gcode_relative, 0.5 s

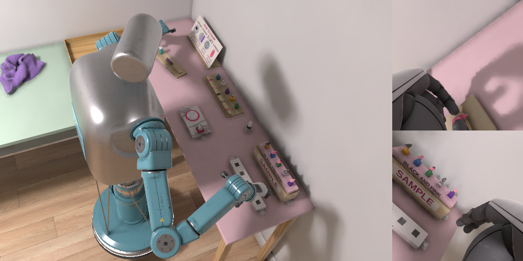R 364 -436 1003, 0 0 -100, 100 0 0, 96, tips 15 -12 123, 24 105 124, 6 106 125. L 374 708 811, 0 0 -100, 26 -97 0, 2, tips 18 -36 104, 18 -63 107, 6 -44 66. Base. Camera -157 -846 2213, 30 51 -80, 91 -40 9

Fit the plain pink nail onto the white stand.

T2 G91 G1 X-0.8 Y3.8 Z0.5 A0.0 B0.0 C0.0 S0.0
T2 M100 (thumb) -0.9 -1.1 0.8
T2 M100 (index) -0.1 1.3 -0.2
T2 M100 (middle) 0.0 -1.0 -0.8
